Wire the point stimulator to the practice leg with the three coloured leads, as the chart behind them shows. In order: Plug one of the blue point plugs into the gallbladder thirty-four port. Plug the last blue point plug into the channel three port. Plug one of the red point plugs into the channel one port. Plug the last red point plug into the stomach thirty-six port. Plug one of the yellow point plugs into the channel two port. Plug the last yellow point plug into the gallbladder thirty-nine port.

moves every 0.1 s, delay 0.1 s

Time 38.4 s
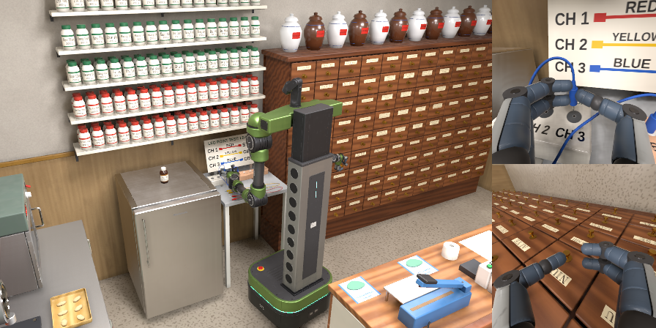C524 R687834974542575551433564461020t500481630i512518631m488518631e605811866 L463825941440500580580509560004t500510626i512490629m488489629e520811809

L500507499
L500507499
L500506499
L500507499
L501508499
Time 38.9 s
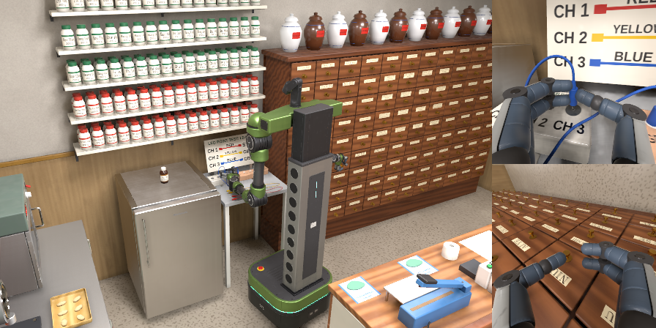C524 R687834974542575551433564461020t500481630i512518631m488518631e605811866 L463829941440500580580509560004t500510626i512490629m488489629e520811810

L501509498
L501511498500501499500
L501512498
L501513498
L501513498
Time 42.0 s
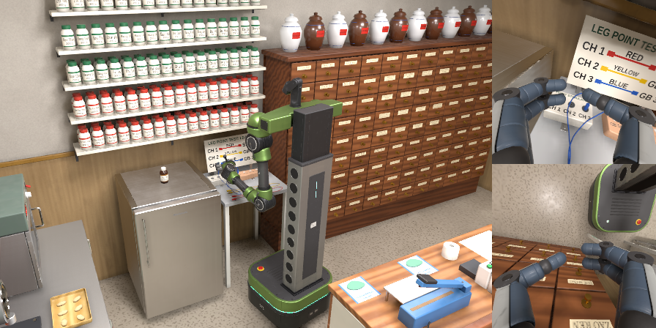C524 R638827931501598479429486430020t500481630i512518631m488518631e605809857 L457798912449525582580480556021t500520630i512482630m488482631e531810797

R431486485490473506500 L457478450492504473500
R430488486493472505500 L459486446490503473500
R429490488495471503500 L461491444489501473500
R429494489497471502500 L466497444488499475500
R428497489499472502500 L472500447487497477500
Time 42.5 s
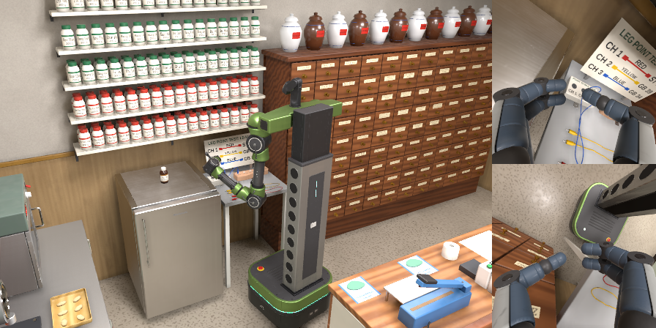C524 R608822925507595469463473411020t500481630i512518631m488518631e612809855 L440792890467552579570458557021t500520630i512482630m488482631e518811808

R428500489502473502500 L478503453488495480500
R429501488503475503500 L484503460489495483500
R429503487505476503500 L489502470492495487500
R430504485506478504500 L493501478494496490500
R430506482506480505500 L496501487
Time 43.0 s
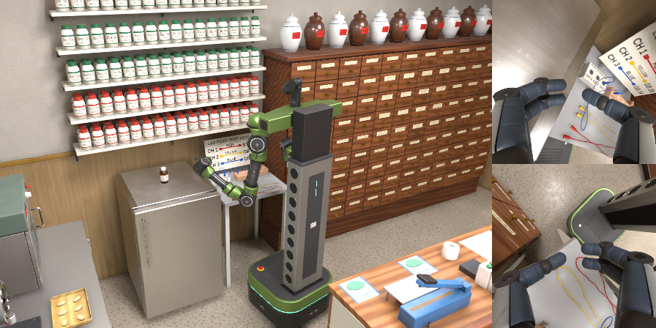C524 R578822921517596476499476403020t500481630i512518631m488518631e619810862 L432793872479571568554451568021t500520630i512482630m488482631e506810810

R431506479506482505500
R432507476506483506500
R433507474505484506500
R434507471505485507500
R435506469505486507500
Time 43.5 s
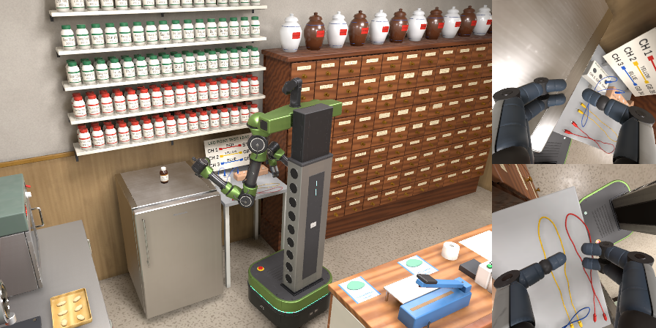C524 R550825912516598489526485405020t500481630i512518631m488518631e615811870 L431794870481573566551450570021t500520630i512482630m488482631e504809810

R437505465504488507500
R438505463504489507500
R439504461503490507500
R440503460503490507500
R442502458503491507500
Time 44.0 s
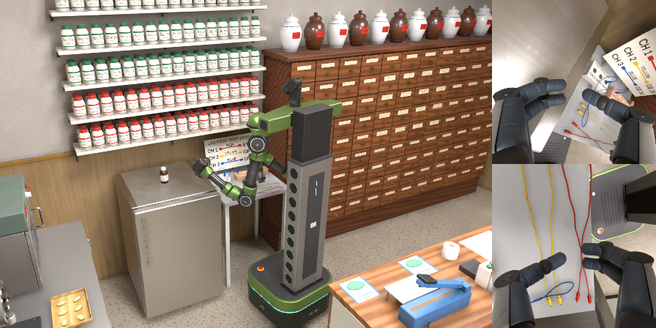C524 R523827897509600498543494410020t500481630i512518631m488518631e603811874 L431794870481573566551450570021t500520630i512482630m488482631e504809810

R442501457502492507500
R443500456502493507500
R443498456501494507500
R446497458501496506500
R451498462501497505500
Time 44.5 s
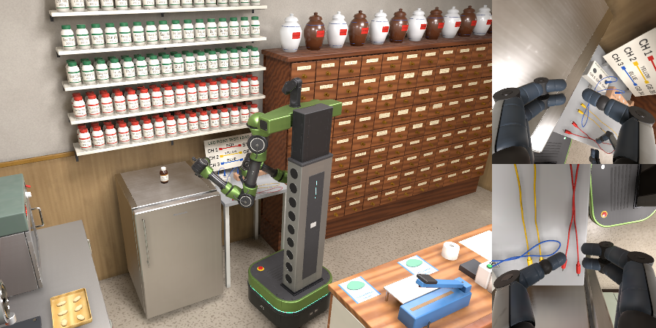C524 R499828879501600502553501415020t500481630i512518631m488518631e587808871 L431794870481573566551450570021t500520630i512482630m488482631e504809810

R462506471
R473514480
R486519490500500502500
R494518496
R500512499
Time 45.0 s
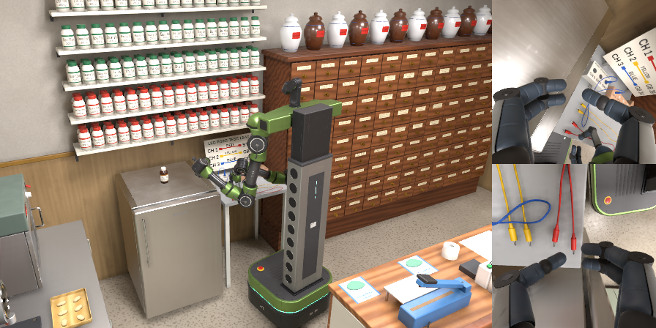C524 R485832870498600503554504416020t500481630i512518631m488518631e576805867 L431794870481573566551450570021t500520630i512482630m488482631e504809810

hold
hold
hold
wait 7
R501499501 L502498500
hold
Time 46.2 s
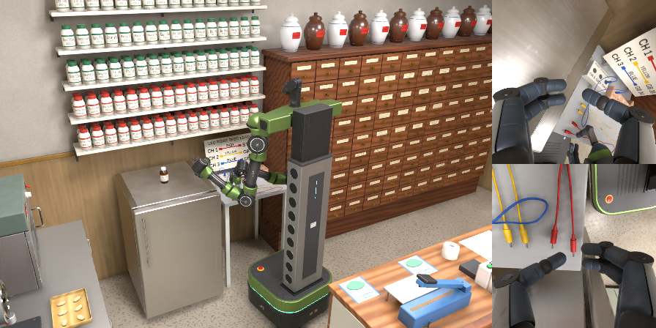C524 R485834869497600503554504416020t500481630i512518631m488518631e577805867 L431794870481573566551450570021t500520630i512482630m488482631e504809810

hold
L502499501
hold
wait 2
R501504499
R501508499500501500500
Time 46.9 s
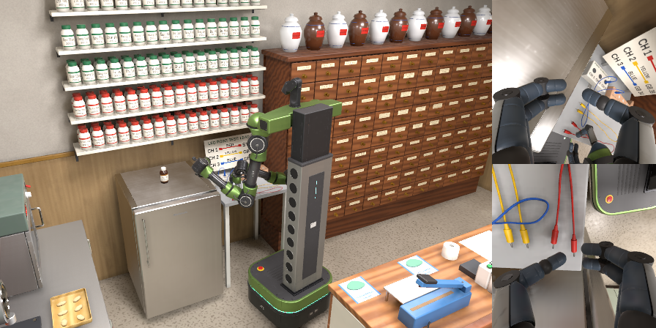C524 R485834870497600503554504416020t500481630i512518631m488518631e577805867 L431794870481573566551450570021t500520630i512482630m488482631e504809810

R500514499500502500500
R499517499500503500500
R499521499500503500500
R500522499
R501521499500502500500
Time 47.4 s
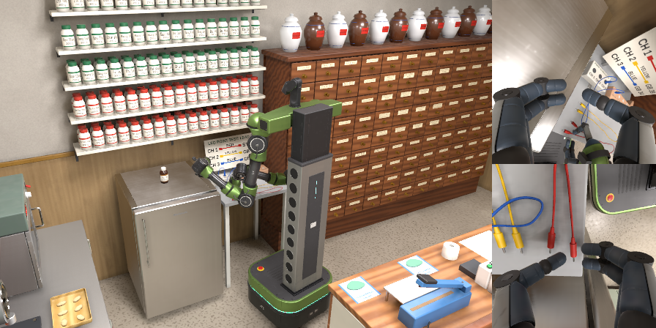C524 R484840869497600503552504414020t500481630i512518631m488518631e578805867 L431794870481573566551450570021t500520630i512482630m488482631e504809810

R501518499
R501514499
R501511500
R501506500
hold
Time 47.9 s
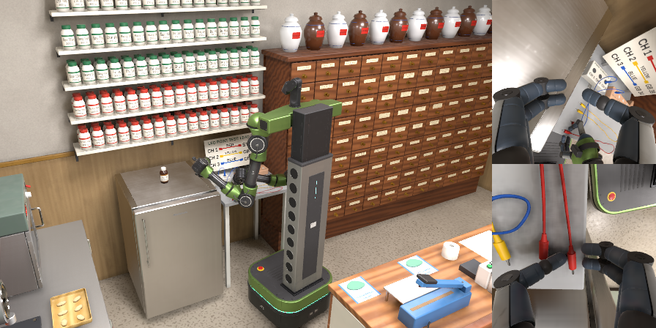C524 R484847869497600503550504414019t500481629i512518630m488518630e578805867 L431794870481573566551450570021t500520630i512482630m488482631e504809810

hold
Rt500503501i500497501m500496501
Rt500504501i500496501
Rm500495501
Rt500504500i500496500m500495500
Rt500504500i500495500m500495500
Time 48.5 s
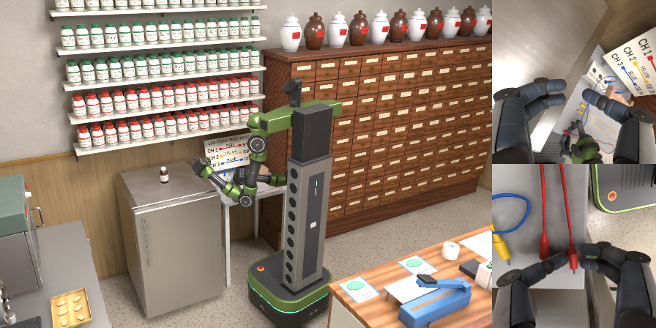C524 R484847869497600503550505414013t500484629i512515630m488514630e578805867 L431794870481573566551450570021t500520630i512482630m488482631e504809810

Rm500495500
Rt500499501i500496501m500501500
Rt500502499i500499499m500498499
Rt500508495i500495497m500494496
Rt500513491i500492495m500490494
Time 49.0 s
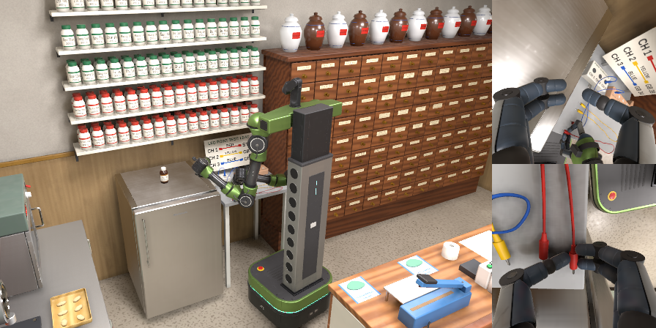C524 R484847869497600503550505414007t500486628i512510630m488511630e578805867 L431794870481573566551450570021t500520630i512482630m488482631e504809810

Rt500514491i500490495m500489494
R502499500
R502495500
R502490500
R501485500501499502500
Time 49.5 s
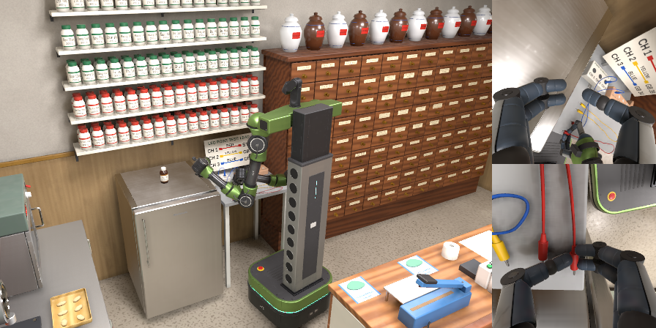C524 R484848869497600503550504414003t500490626i512510629m488510629e578806867 L431794870481573566551450570021t500520630i512482630m488482631e504810810

R501481500503495505500
R501480500506491509500
R500477502510487512500
R499474504514484515500
R495471509518482515500
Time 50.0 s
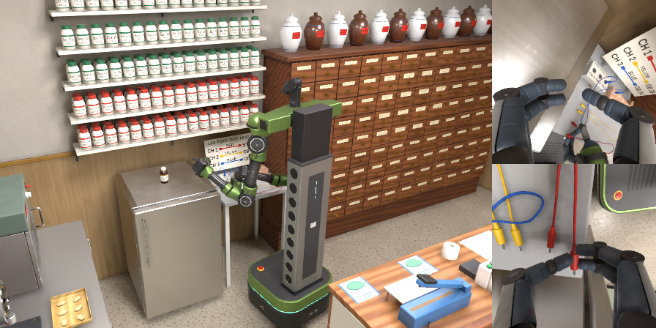C524 R484840870489599508557513419003t500490626i512510630m488511630e583807867 L431794870481573566551450570021t500520630i512482630m488482631e504809810

R492470513521481515500
R487471519524482512500
R483474523527483510500
R480477527529485507500
R479480529531486504500
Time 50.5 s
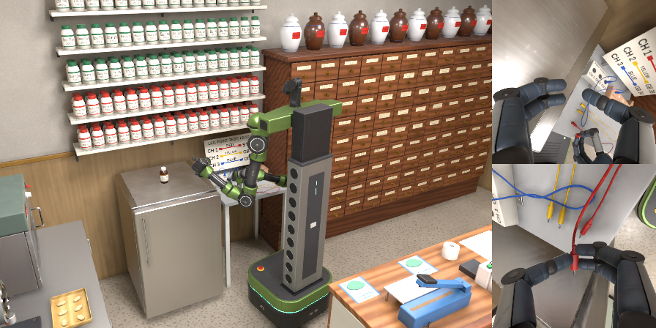C524 R479828876465588531569547445003t500490626i512510630m488511630e592809869 L431794870481573566551450570021t500520630i512482630m488482631e504809810

R478482530532488502500
R477483530532489500500
R476486531532490498500
R475489532532492495500
R475493533532493493500
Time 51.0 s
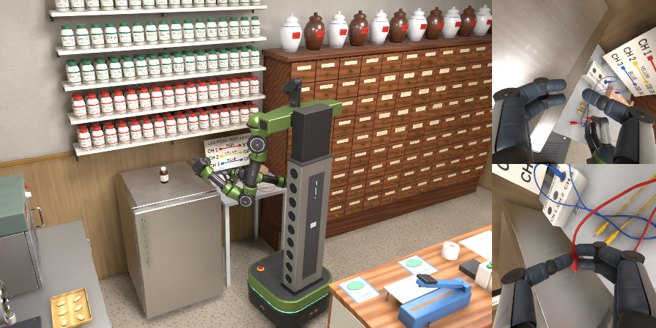C524 R468820890455566560575564485003t500490626i512510630m488511630e590809869 L431794870481573566551450570021t500520630i512482630m488482631e504809810

R475496533532494491500
R475500533531494489500
R475502533530495487500
R475504533530496485500
R476505533529496484500
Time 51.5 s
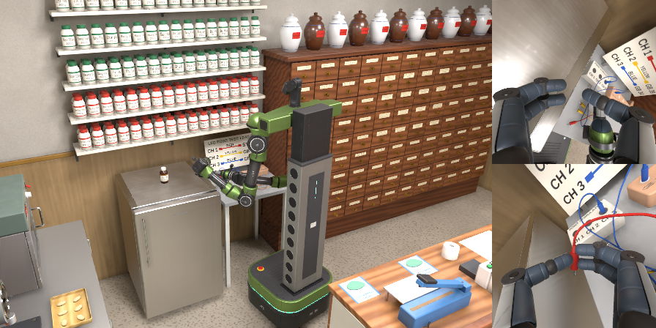C524 R456818906457537582585548523003t500490626i512510630m488511630e580806871 L431794870481573566551450570021t500520630i512482630m488482631e504809810

R477506534529496483500
R478507535528497483500
R481508534526497483500
R483509531523498483500
R487508527519498485500
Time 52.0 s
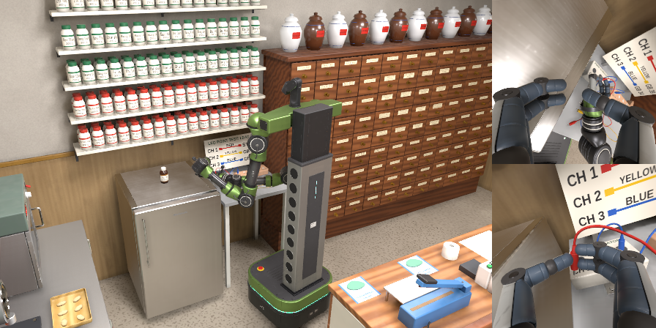C524 R446821921459510591591512540003t500490626i512510630m488511630e569802875 L431794870481573566551450570021t500520630i512482630m488482631e504809810

R489507522515498487500
R492506518510499492500
R494505515505499495500
hold
R499501505
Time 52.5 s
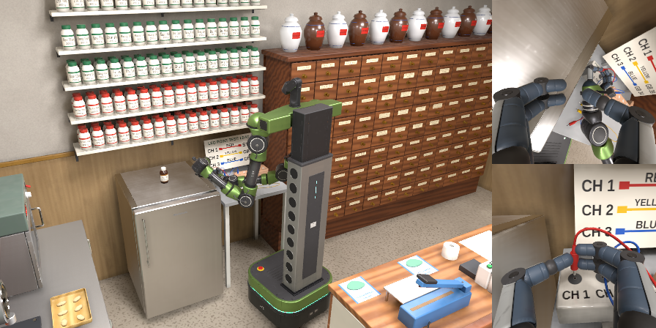C524 R442824929458500591591492541003t500490626i512510630m488511630e564799877 L431794870481573566551450570021t500520630i512482630m488482631e504809810

hold
hold
hold
hold
hold
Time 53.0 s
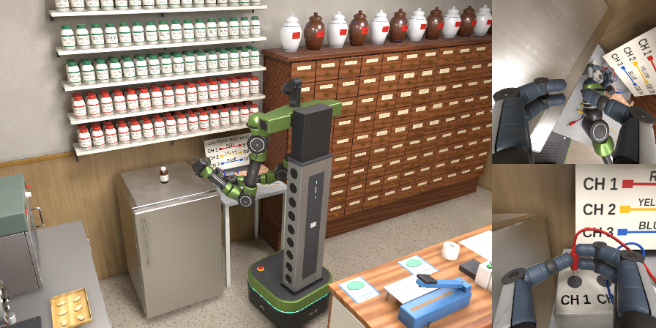C524 R441824930458501591590491542003t500490626i512510630m488511630e563799878 L431794870481573566551450570021t500520630i512482630m488482631e504809810

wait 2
R503503499503501502500
R503506498505501504500
R502508498
R501506498
R501506499
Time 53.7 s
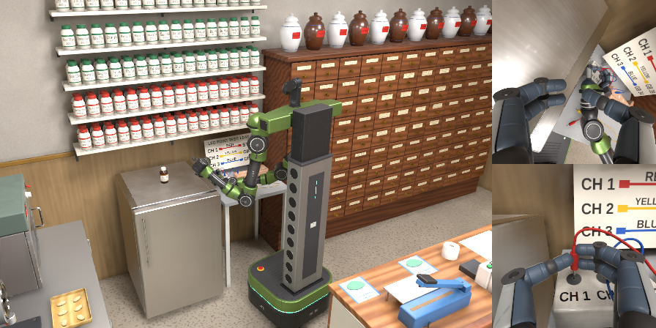C524 R442826930459496591591492541003t500490626i512510630m488511630e562798878 L431794870481573566551450570021t500520630i512482630m488482631e504809810

R502506500
R501505500
R501504500
hold
hold
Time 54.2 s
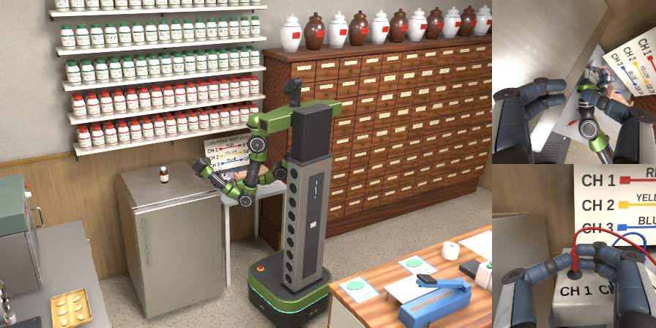C524 R441828930459495591591492541003t500490626i512510630m488511630e560797878 L431794870481573566551450570021t500520630i512482630m488482631e504809810

hold
L501499499
hold
hold
R502504499
R502508499
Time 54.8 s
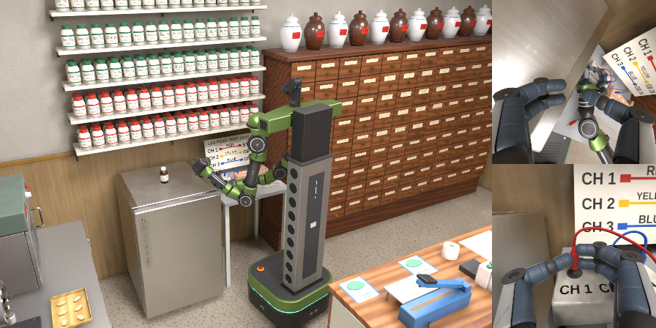C524 R441829930459495591591492541003t500490626i512510630m488511630e560797878 L431794870481573566551450570021t500520630i512482630m488482631e504809810

R502511499
R502513499
R502512499
R503513499
hold
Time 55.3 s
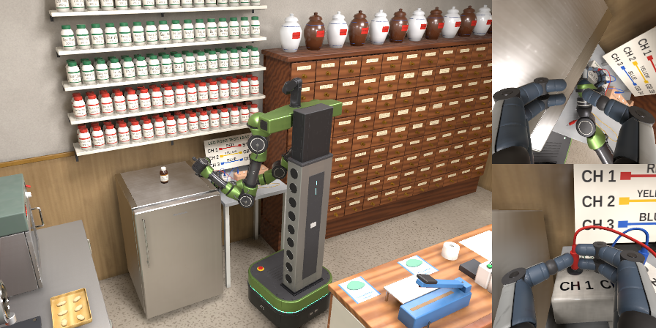C524 R441830930459494591591493541003t500491626i512510630m488511631e557795878 L432793870481573566551450570021t500520630i512482630m488482631e504809810

R503511499t500511494i500489494m500487493
R503505499
R503500499
R503499499
hold
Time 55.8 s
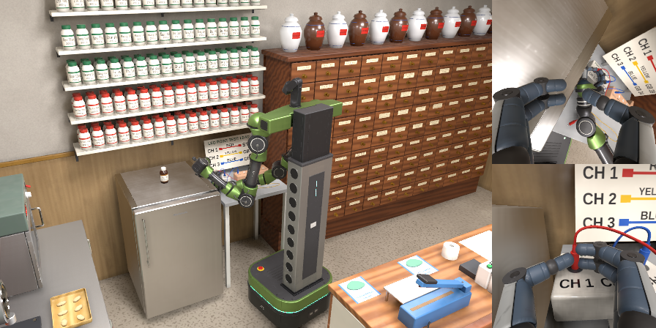C524 R441831930459496591591491541003t500491626i512511630m488512631e558795878 L431794870481573566551450570021t500520630i512482630m488482631e504809810

hold
hold
hold
R501499500500500500500
hold
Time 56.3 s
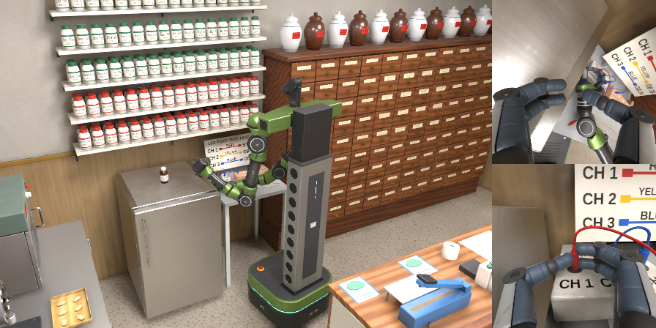C524 R441831930459496591591491541003t500491626i512510630m488511631e559796878 L431794870481573566551450570021t500520630i512482630m488482631e504810810

hold
hold
R502499499t500510494
R502499498t500504497i500495496m500493495
Rt500495501i500504499m500502498
R503499497t500490503i500508500m500506499
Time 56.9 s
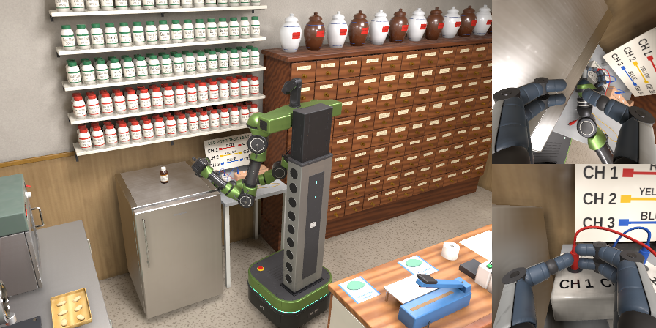C524 R441831930459496591591491541003t500490626i512511630m488512631e559796878 L431794870481573566551450570021t500520630i512482630m488482631e504809810

R505498491t500490504i500508501m500507500
R508496484499501502500t500492503i500506501m500507500
R510492480495501506500t500497501i500502500
R511487480490502511500m500503500
R512484480485503516500m500501500
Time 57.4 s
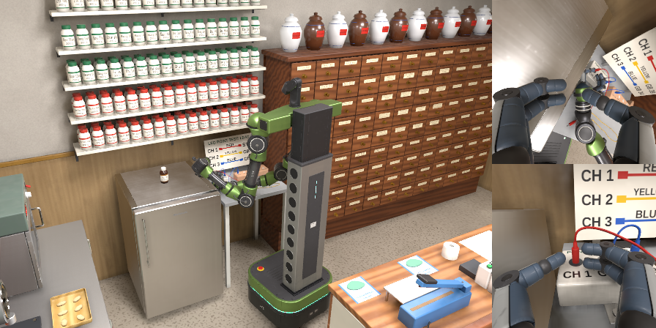C524 R443830925459498591591495541022t500480630i512518630m488520630e562798876 L431794870481573566551450570021t500520630i512482630m488482631e504810810

R514481478480504519500m500499500
R518482476477505521500m500498500
R520483475475505521500
R523485475474506521500
R523486475473506520500
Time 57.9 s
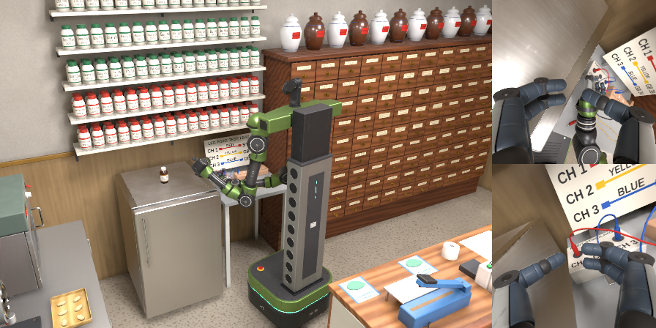C524 R451823914463518591589536528021t500480630i512518630m488518630e572803871 L431794870481573566551450570021t500520630i512482630m488482631e504809810

R524486476473506520500
R524487476472506519500
R524489476472507518500
R524491475471508516500
R524494475470509515500
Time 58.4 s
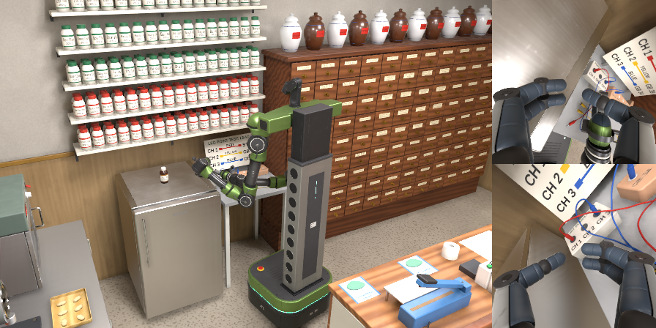C524 R460819905463542583577564502021t500480630i512518630m488518630e579806869 L431794870481573566551450570021t500520630i512482630m488482631e504809810

R525497475470509513500t500501500
R525500476469510511500
R525503476469510509500
R524506476469511507500
R524508476469512504500
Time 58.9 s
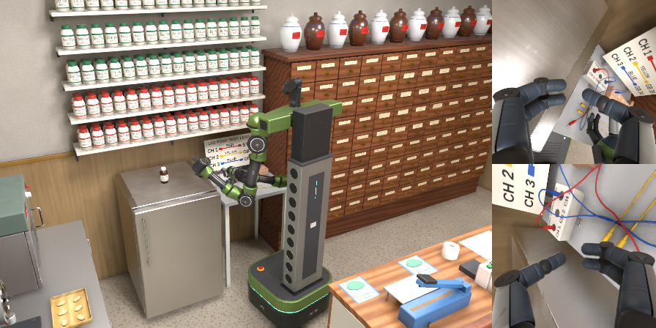C524 R470819894463569562563568462020t500481630i512518630m488518630e585808868 L431794870481573566551450570021t500520630i512482630m488482631e504809810

R523510476469514502500
R523511477469515499500
R521513479469516496500
R520516481471517493500
R516518484474517491500
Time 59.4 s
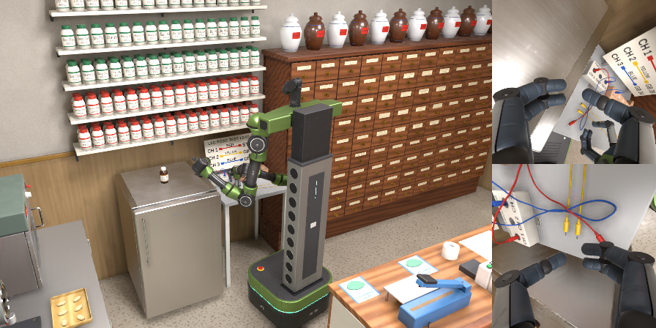C524 R479825884472591532549542424020t500481630i512518630m488518630e585808868 L431794870481573566551450570021t500520630i512482630m488482631e504809810

R512519488478516489500
R508518493482514488500
R504515497486512488500
R502511499490510490500
R501507500493507492500
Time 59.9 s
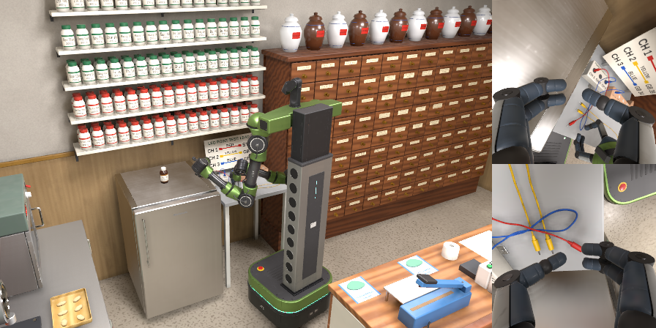C524 R484833879492599508535511407020t500481630i512518630m488518630e577805868 L431794870481573566551450570021t500520630i512482630m488482631e504809810

R501504500
hold
R501500500
hold
hold
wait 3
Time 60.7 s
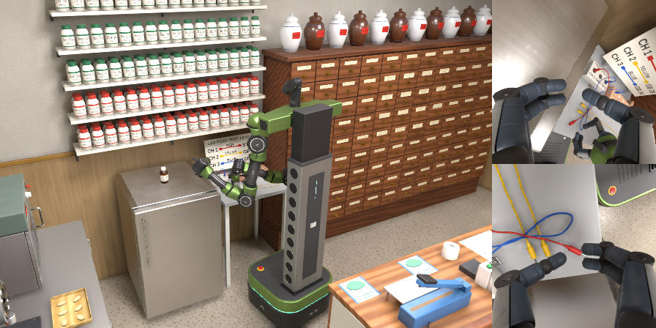C524 R484835879497600504531505405020t500481630i512518630m488518630e573804869 L431794870481573566551450570021t500520630i512482630m488482631e504809810

hold
R500501500500497500500
R499502500500492500500
R497504500500487500500
R496506500500482500500
R495508500500478501500
R494509500500474501500
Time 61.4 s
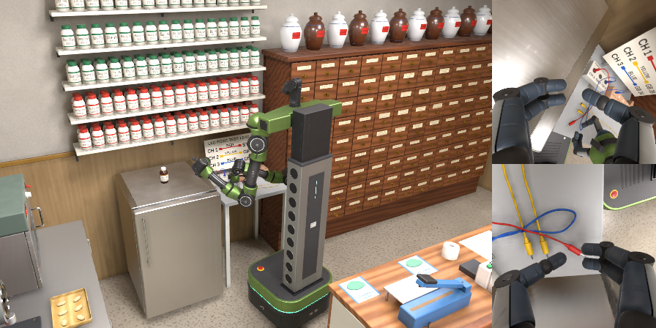C524 R482837879497600504546504411020t500481630i512518630m488518630e575804870 L431794870481573566551450570021t500520630i512482630m488482631e504809810

R495511500500471501500
R495512500500469500500
R497513500499470500500
R498512500499474501500
R500514500499482501500
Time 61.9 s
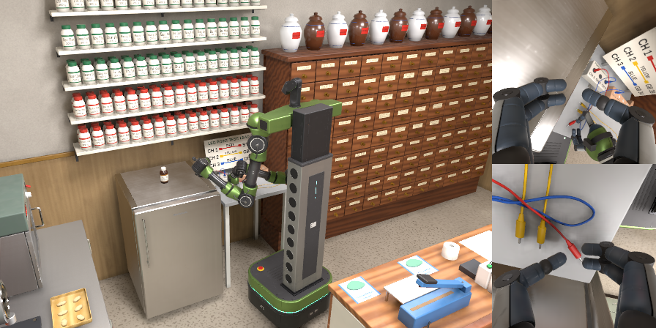C524 R480841879497600502576504435020t500481630i512518630m488518630e579806871 L431794870481573566551450570021t500520630i512482630m488482631e504809810

R501517500
R501516500
R501513500
R501507500
hold
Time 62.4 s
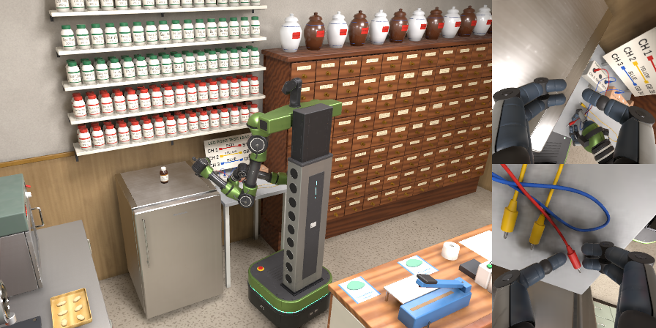C524 R479847879496600501585504448019t500482629i512518630m488518630e582807872 L431794870481573566551450570021t500520630i512482630m488482631e504809810

Rt500499501i500500501
hold
Rt500498501
Rm500500501
Rt500504501i500496501m500496501
hold
Ri500496501m500495501
Rt500504500i500496500m500495500
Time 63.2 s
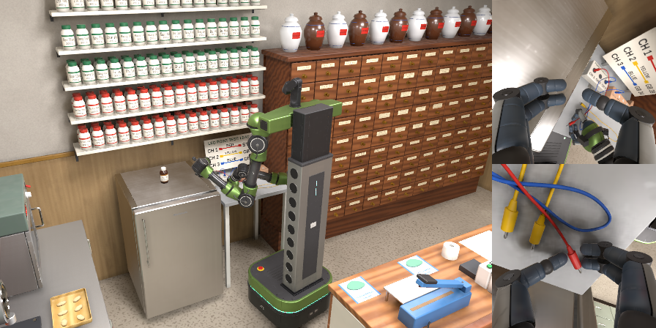C524 R479847879495600501585505448013t500485629i512515630m488515631e582807872 L431794870481573566551450570021t500520630i512482630m488482631e504809810

Rt500504500i500495500m500495500
Rt500499501m500501500
Rt500498501i500496501
Rt500502499i500499500m500497499
Rt500509495i500495497m500492496
